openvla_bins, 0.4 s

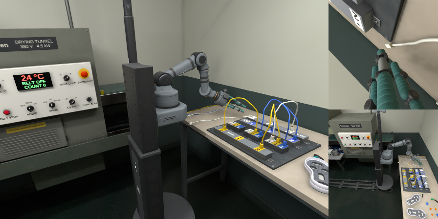R 563 -3 1307, 90 44 2, -43 87 25, 30. Base. Camera 1385, -5 -94 -34

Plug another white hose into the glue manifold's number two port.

136 140 133 134 132 123 59 128 128 128
